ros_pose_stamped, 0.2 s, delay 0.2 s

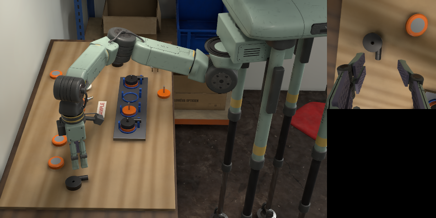R 737 244 908, -1 0 -100, 9 -100 0, 58. Base. Camera 718 1360 1932, -17 -77 -61, -98 19 2
pose: {position: {x: 0.7369, y: 0.2439, z: 0.9083}, orientation: {x: 0.999, y: 0.044, z: -0.005, w: 0.001}}
gripper: {position: 0.0583}
base: {forward: 0.0000, left: 0.0000, turn_left: 0.000}

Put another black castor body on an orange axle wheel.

pose: {position: {x: 0.7602, y: 0.2695, z: 0.8863}, orientation: {x: 0.999, y: 0.051, z: -0.001, w: 0.000}}
base: {forward: -0.0002, left: 0.0000, turn_left: 0.000}
